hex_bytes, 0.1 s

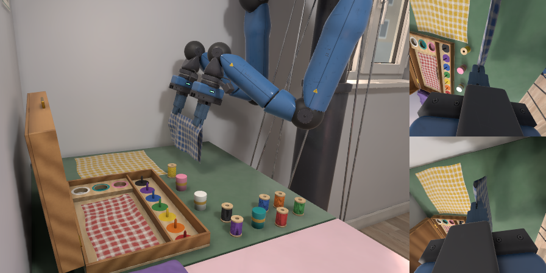R -91 241 1117, -25 96 -14, 85 29 45, 2. L -10 242 967, -25 96 -14, 85 29 44, 2. Base. Camera 410, 1 29 96, 100 -5 0

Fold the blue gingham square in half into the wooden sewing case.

7B278B7EF8337F9803F127BD7917F783D80C7FBF1F800800800
